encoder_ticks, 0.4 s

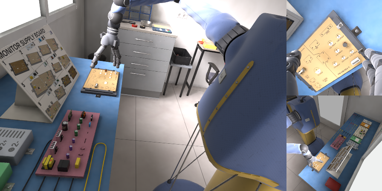R joints 123 62 -123 118 -71 11 -87, 676 -382 84, 10 12 -99, -60 -78 -16, 147, tips 0 -89 178, 15 81 181, -15 81 181. Torso joints 578. Camera 427 577 531, 0 -84 -53, -98 -11 17
3447,2748,647,3393,1245,2168,1055,147,0,-89,178,15,81,181,-15,81,181,578

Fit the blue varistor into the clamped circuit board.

3448,2737,654,3401,1240,2166,1091,138,0,-79,176,15,77,178,-15,78,178,578
